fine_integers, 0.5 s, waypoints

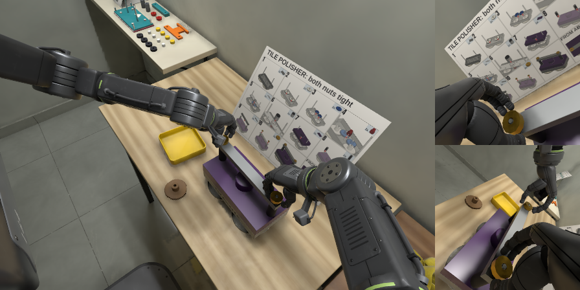R 497 -97 170, -3 0 -100, 3 100 -1, 34, tips 12 16 104, 20 63 106, 6 63 105, -8 34 55, -18 33 50. L 505 116 170, 1 0 -100, -98 -22 -1, 35, tips 13 -15 104, 20 -63 105, 5 -63 105, -9 -34 55, -18 -33 50. Base. Camera 213 -239 724, 38 49 -79, 80 -60 0
49731,-9680,17004,-434,-31135,72,3446,1228,1573,10442,2006,6252,10566,551,6306,10499,-795,3384,5526,-1806,3261,4993,50452,11580,16954,-24439,19580,-164,3480,1291,-1530,10443,1975,-6266,10540,491,-6274,10495,-860,-3370,5543,-1805,-3275,4983,0,0,0

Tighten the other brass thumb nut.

49727,-9721,16913,-458,-31440,-4,855,1534,4331,9549,1869,4485,10133,444,4774,10064,-795,3384,5376,-1756,3261,4843,50484,11505,16811,-23925,20338,-62,2203,1286,-2329,10353,1932,-5377,10501,489,-5488,10447,-864,-3360,5538,-1732,-3287,4918,-15,0,-1
